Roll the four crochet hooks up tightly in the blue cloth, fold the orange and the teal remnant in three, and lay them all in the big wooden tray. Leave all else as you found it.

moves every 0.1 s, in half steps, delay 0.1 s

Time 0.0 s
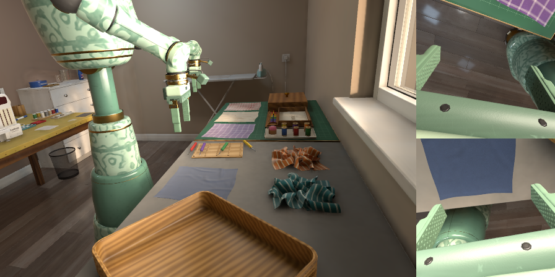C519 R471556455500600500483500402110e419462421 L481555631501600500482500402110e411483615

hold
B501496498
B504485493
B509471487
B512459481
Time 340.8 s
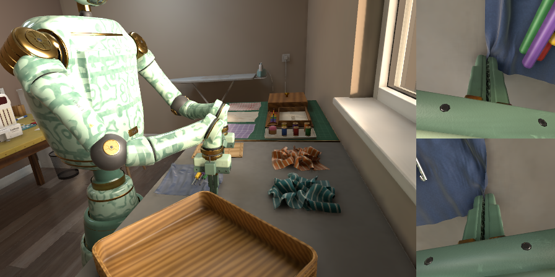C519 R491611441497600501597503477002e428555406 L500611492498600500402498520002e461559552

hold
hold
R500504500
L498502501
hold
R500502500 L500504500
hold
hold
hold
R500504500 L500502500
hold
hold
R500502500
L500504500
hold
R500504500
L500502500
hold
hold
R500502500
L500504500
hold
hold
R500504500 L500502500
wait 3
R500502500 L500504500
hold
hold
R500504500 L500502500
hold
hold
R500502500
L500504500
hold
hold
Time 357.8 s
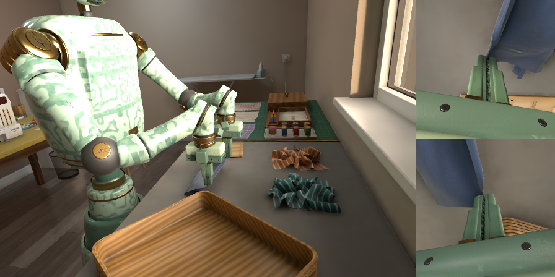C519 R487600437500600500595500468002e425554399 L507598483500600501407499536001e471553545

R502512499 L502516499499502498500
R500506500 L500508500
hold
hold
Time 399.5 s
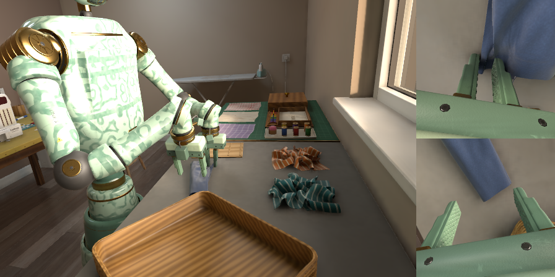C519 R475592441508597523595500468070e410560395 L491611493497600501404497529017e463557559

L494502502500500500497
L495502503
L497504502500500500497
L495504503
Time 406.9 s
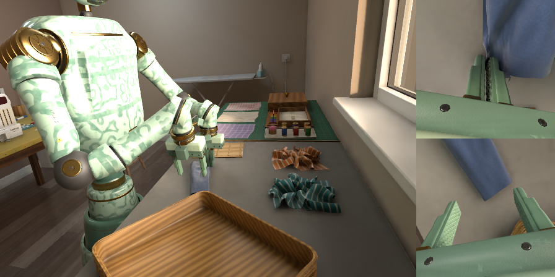C519 R475592441508597523595500468070e410560394 L489610494497600501404497528004e463557560

L497474502500494496500
L493464500500494496500
L490460499501494497500
L486462500
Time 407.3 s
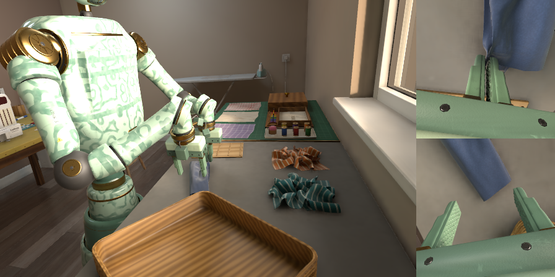C519 R475592441508597523595500468070e410560395 L488604494500600500403500524004e463556561

L481464500500496500500
L480464498500494500500
L477466498500492500500
L476468499501494502500
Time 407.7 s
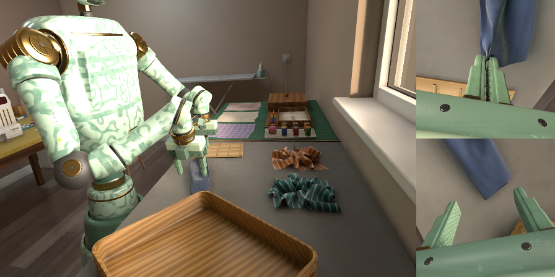C519 R475592441508597523595500468070e410560394 L485596494500600500402500520004e466553563

L477472501501494502500
L480478498500494500500
L483484499500496500500
L487488499500498500500e502500499
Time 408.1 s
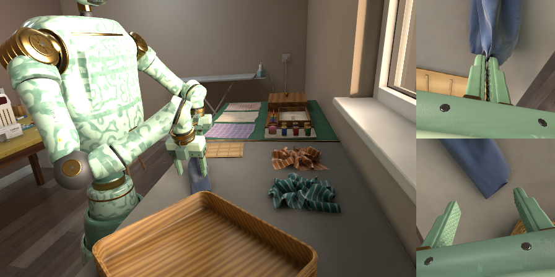C519 R475592441508597523595500468070e410560394 L480591493500600500401500516004e469551563

L493494500
hold
hold
hold
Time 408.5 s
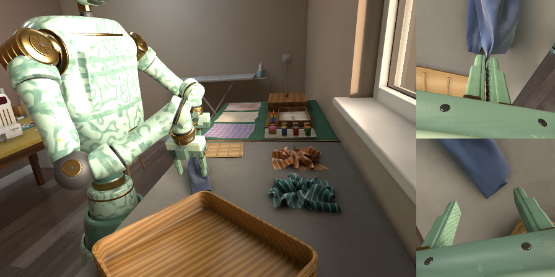C519 R475592441508597523595500468070e411560394 L479590494500600500401500515004e469551563

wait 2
R499500503498500501497 L494494502500498500500
R499500506 L485490502
R498498508496500500497 L477486505500498500500
R499498510492500503500 L473484505500496500500
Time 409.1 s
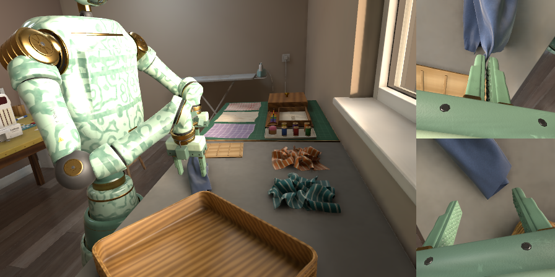C519 R475592442507597522595500468064e411560395 L477589494500600500401500514004e470550564

R498498511492500503497 L471488506500496500500
R498500511494500502500 L469492508500496500500
R498500511494500502497 L467496507500496500500
R496498509494500502500 L467500507501496502500e492506505
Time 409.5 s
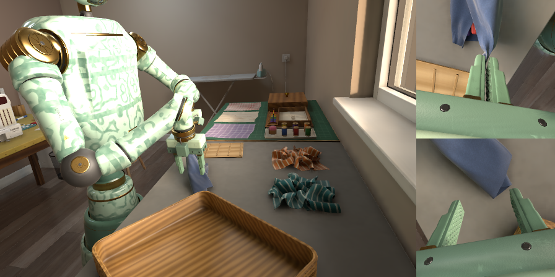C519 R475592444506598516595500468058e414560396 L470586495500600500401500511004e471549565

R496496509494500502497 L468504509
R495496510494500502500 L468504509500498500500
R494496509495500503497 L472506508500498500500
R494494506497500502500 L477506508500498500500
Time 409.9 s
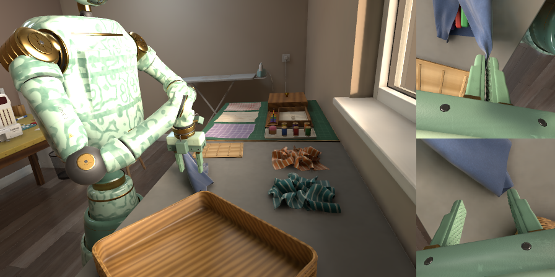C519 R474591446504599512595500468052e416559397 L463587497500600500400500509004e469550567

R498496504498500501497 L482506505500498500500
R498498504498500501500 L488504503
R497498502498500501497 L492502503
hold
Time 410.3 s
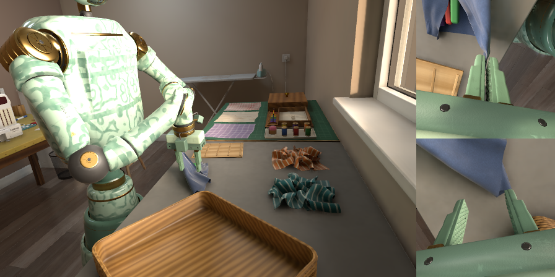C519 R473591447503599510595500468046e418558398 L460588498500600500400500508004e467551568

R500500500500500500497
hold
R500498500500500500497 L500500500
hold
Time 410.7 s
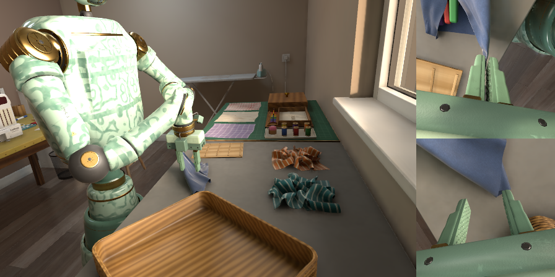C519 R473591447503599510595500468040e418558398 L460588498500600500400500508004e467551568

R500500500500500500497
hold
R500500500500500500497
hold
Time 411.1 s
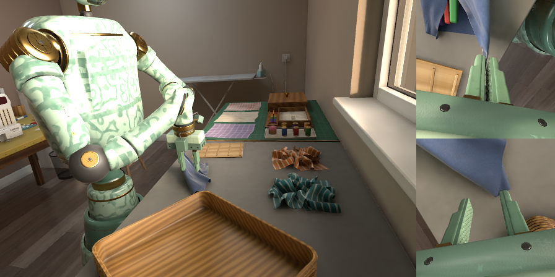C519 R473591447503599510595500468034e418558398 L460588498500600500400500508004e467551568

R500498500499498498497
R502500503499492498500
R507502507500486500497
R514502510498476501500
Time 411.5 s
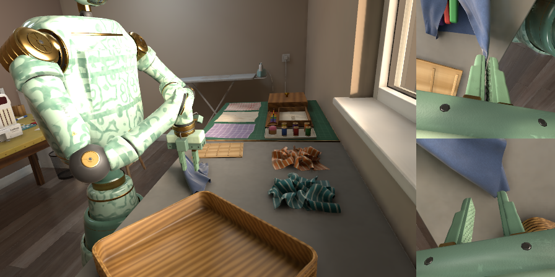C519 R474591448503599510596500472028e418558398 L460588498500600500400500508004e467551568

R517504513496470500500
R517506515496470500500e516500525
R516506514497470499497
R516508514497468499500
